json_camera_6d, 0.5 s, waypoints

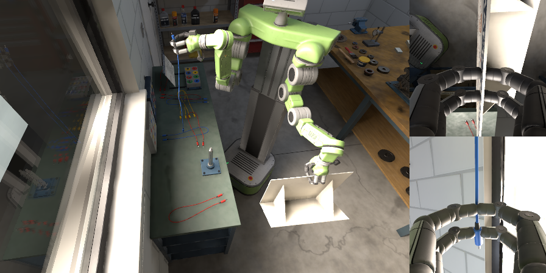R -147 -440 1057, -89 -12 43, -38 72 -58, 0, tips 18 -6 130, 18 5 130, -18 10 128, -18 -11 128. L 539 207 1125, 1 63 77, 10 77 -63, 0, tips 18 13 129, 18 -2 129, -18 -2 129, -18 13 130. Base. Camera 1250, -1 -63 -78
{"right": {"position": [-0.147, -0.440, 1.057], "rotation": [0.242, 0.681, 0.691, -0.376, 0.722, -0.581], "gripper": 0.000, "thumb": [0.018, -0.006, 0.130], "index": [0.018, 0.005, 0.130], "middle": [-0.018, 0.010, 0.128], "ring": [-0.018, -0.011, 0.128]}, "left": {"position": [0.539, 0.207, 1.125], "rotation": [0.995, -0.082, 0.055, 0.099, 0.770, -0.630], "gripper": 0.000, "thumb": [0.018, 0.013, 0.129], "index": [0.018, -0.002, 0.129], "middle": [-0.018, -0.002, 0.129], "ring": [-0.018, 0.013, 0.130]}, "base": [0.000, 0.000, 0.000]}

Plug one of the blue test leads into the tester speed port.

{"right": {"position": [-0.147, -0.440, 1.057], "rotation": [0.242, 0.682, 0.690, -0.376, 0.722, -0.581], "gripper": 0.000, "thumb": [0.018, 0.013, 0.113], "index": [0.018, -0.024, 0.103], "middle": [-0.018, -0.019, 0.105], "ring": [-0.018, 0.019, 0.105]}, "left": {"position": [0.539, 0.206, 1.125], "rotation": [0.996, -0.070, 0.047, 0.083, 0.771, -0.631], "gripper": 0.000, "thumb": [0.018, 0.003, 0.123], "index": [0.018, 0.016, 0.112], "middle": [-0.018, 0.015, 0.114], "ring": [-0.018, -0.004, 0.120]}, "base": [0.000, 0.000, 0.001]}
